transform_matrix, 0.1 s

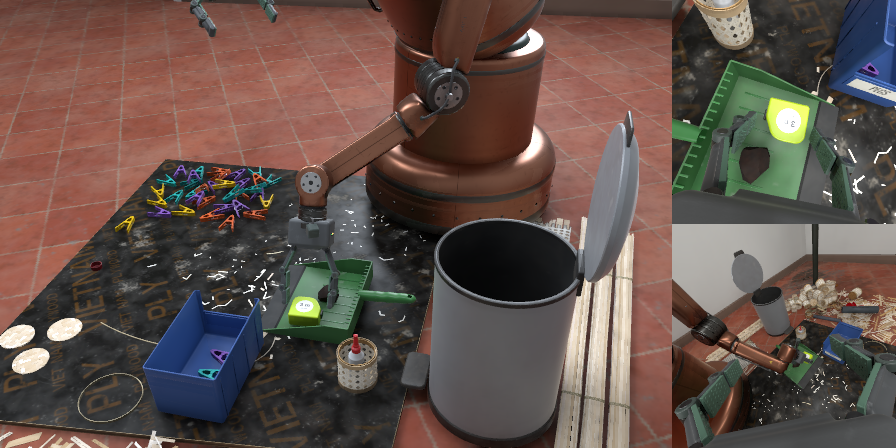R 569 -51 601, -7 84 -54, 100 9 1, 138. L 609 241 59, 30 34 -89, 74 -67 -1, 92. Camera 1107 1324 1055, -39 -73 -56, -87 50 -4
right matrix: -0.060 0.996 -0.074 0.569 0.533 0.094 0.841 -0.051 0.844 0.011 -0.536 0.601; gripper: 0.138
left matrix: 0.597 0.743 0.304 0.609 0.658 -0.670 0.344 0.241 0.459 -0.005 -0.888 0.059; gripper: 0.092

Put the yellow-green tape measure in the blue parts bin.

right matrix: -0.060 0.995 -0.074 0.569 0.532 0.095 0.841 -0.051 0.844 0.011 -0.536 0.600
left matrix: 0.593 0.744 0.308 0.611 0.664 -0.669 0.335 0.243 0.455 0.006 -0.891 0.051
